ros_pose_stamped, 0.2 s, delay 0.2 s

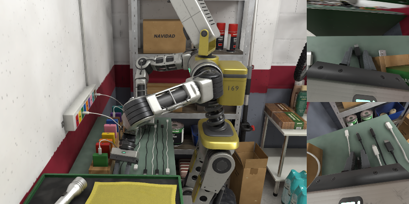R 328 -231 15, -3 -77 -64, -100 4 0, 18. L 389 291 16, 14 63 -77, 98 -22 0, 32. Base. Camera 197 1208 703, 6 -93 -35, -100 -6 0
right_pose: {position: {x: 0.3283, y: -0.2305, z: 0.0154}, orientation: {x: 0.625, y: -0.654, z: 0.294, w: 0.308}}
right_gripper: {position: 0.0180}
left_pose: {position: {x: 0.3891, y: 0.2907, z: 0.0156}, orientation: {x: -0.733, y: -0.588, z: -0.267, w: 0.213}}
left_gripper: {position: 0.0323}
base: {forward: 0.0000, left: 0.0000, turn_left: 0.000}

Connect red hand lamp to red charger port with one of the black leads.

right_pose: {position: {x: 0.3308, y: -0.2005, z: 0.0144}, orientation: {x: 0.628, y: -0.653, z: 0.293, w: 0.305}}
left_pose: {position: {x: 0.3892, y: 0.2914, z: 0.0148}, orientation: {x: -0.734, y: -0.587, z: -0.267, w: 0.211}}
left_gripper: {position: 0.0322}
base: {forward: 0.0000, left: 0.0001, turn_left: 0.000}
